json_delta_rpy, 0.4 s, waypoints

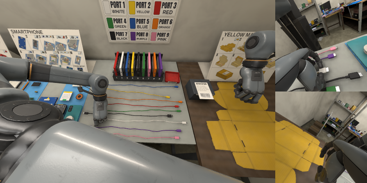R 485 -346 165, 3 -9 -100, -98 -21 -1, 13, tips 17 26 108, 26 67 109, 6 44 75, -13 40 67. L 217 282 2, -14 17 -97, 85 52 -3, 3, tips 17 -31 108, 25 -57 109, 6 -44 66, -13 -41 58. Base. Head 18 58. Camera 116 22 571, 51 17 -84, 31 -95 0

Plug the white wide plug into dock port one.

{"right": {"position": {"x": 0.0, "y": -0.1, "z": 0.1}, "grip": 0.14, "thumb": {"thumb_x": -0.1, "thumb_y": 0.2, "thumb_z": -0.4}, "index": {"index_x": -0.1, "index_y": 0.4, "index_z": -0.2}, "middle": {"middle_x": 0.0, "middle_y": 0.0, "middle_z": 0.3}, "ring": {"ring_x": 0.0, "ring_y": 0.0, "ring_z": 0.5}}, "left": {"position": {"x": 27.6, "y": 2.7, "z": 23.7}, "rotation": {"roll": -0.1, "pitch": 0.0, "yaw": -10.5}, "grip": 0.00, "thumb": {"thumb_x": 2.0, "thumb_y": -10.0, "thumb_z": -4.0}, "index": {"index_x": -1.0, "index_y": 10.0, "index_z": -5.0}, "middle": {"middle_x": 0.0, "middle_y": -0.5, "middle_z": -3.0}, "ring": {"ring_x": 0.0, "ring_y": -1.2, "ring_z": -2.4}}, "head": {"pan": 0.1, "tilt": 0.0}}
